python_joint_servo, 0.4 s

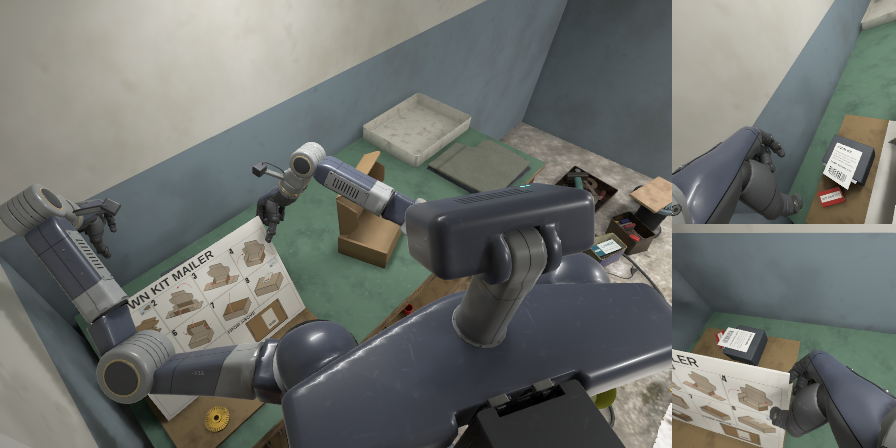R joints -22 84 -48 33 66 -79 42, 536 239 1063, -51 37 -78, 85 35 -39, 17, tips 15 25 125, 15 69 126, 6 44 74, -10 40 66, -21 39 59. L joints 65 89 -39 49 71 -93 -28, 527 566 1168, 0 0 -100, -99 11 0, 37, tips 15 -11 125, 15 -83 125, 7 -43 74, -9 -40 66, -21 -39 60. Torso joints 595. Base. Camera -165 253 1840, 65 -19 -74, -29 -96 -1
right.servo_j([-0.385, 1.459, -0.840, 0.582, 1.154, -1.375, 0.731])
right.gripper.move(0.017)
right.move_thumb(0.015, 0.025, 0.125)
right.move_index(0.015, 0.069, 0.126)
right.move_middle(0.006, 0.044, 0.074)
right.move_ring(-0.010, 0.040, 0.066)
right.move_little(-0.021, 0.039, 0.059)
left.servo_j([1.134, 1.554, -0.688, 0.859, 1.240, -1.622, -0.493])
left.gripper.move(0.037)
left.move_thumb(0.015, -0.011, 0.125)
left.move_index(0.015, -0.083, 0.125)
left.move_middle(0.007, -0.043, 0.074)
left.move_ring(-0.009, -0.040, 0.066)
left.move_little(-0.021, -0.039, 0.060)
torso.move(0.595)
base.move(0.000, 0.000, 0.000)

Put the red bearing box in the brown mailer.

right.servo_j([-0.389, 1.455, -0.841, 0.585, 1.151, -1.370, 0.737])
right.gripper.move(0.013)
right.move_thumb(0.015, 0.029, 0.124)
right.move_index(0.015, 0.064, 0.126)
right.move_little(-0.022, 0.039, 0.060)
left.gripper.move(0.038)
left.move_thumb(0.015, -0.010, 0.125)
